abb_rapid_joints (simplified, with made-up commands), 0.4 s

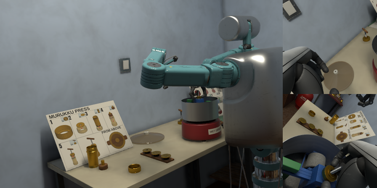R joints 116 40 -107 119 94 -42 9, 427 -51 226, -1 0 -100, 35 94 0, 21, tips 16 22 107, 17 72 107, 7 43 73. L joints 113 71 -84 125 91 -67 48, 450 217 326, -7 -25 -97, -97 25 0, 25, tips 16 -19 106, 16 -75 108, 6 -43 74. Torso joints 284. Base. Camera -634 1283 528, 76 -64 -14, -65 -75 -10
T_ROB_R: MoveAbsJ [116.2,39.8,-107.2,118.7,94.4,-42.2,9.0], v10, fine, tool0;
T_ROB_R: g_MoveTo 20.9;
T_ROB_R: Set_thumb [16.0,21.6,106.6];
T_ROB_R: Set_index [17.2,71.7,107.0];
T_ROB_R: Set_middle [6.6,43.3,73.1];
T_ROB_L: MoveAbsJ [113.3,70.7,-84.0,124.9,90.5,-66.9,48.1], v10, fine, tool0;
T_ROB_L: g_MoveTo 24.8;
T_ROB_L: Set_thumb [15.8,-19.1,106.2];
T_ROB_L: Set_index [16.3,-74.6,107.8];
T_ROB_L: Set_middle [6.1,-43.3,73.9];
Set_torso [284.2];
Set_base [0.0,0.0,0.0];

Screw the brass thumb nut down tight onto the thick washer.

T_ROB_R: MoveAbsJ [99.3,32.4,-87.8,98.1,119.9,-68.7,-53.0], v300, fine, tool0;
T_ROB_R: g_MoveTo 21.1;
T_ROB_R: Set_thumb [15.4,20.7,106.5];
T_ROB_R: Set_index [17.3,71.0,107.4];
T_ROB_R: Set_middle [6.6,43.4,73.4];
T_ROB_L: MoveAbsJ [113.3,70.8,-84.1,124.9,90.6,-66.8,48.0], v10, fine, tool0;
T_ROB_L: g_MoveTo 24.9;
T_ROB_L: Set_thumb [15.8,-19.2,106.2];
T_ROB_L: Set_index [16.2,-74.6,107.8];
T_ROB_L: Set_middle [6.1,-43.4,74.0];
Set_base [0.0,0.1,0.0];
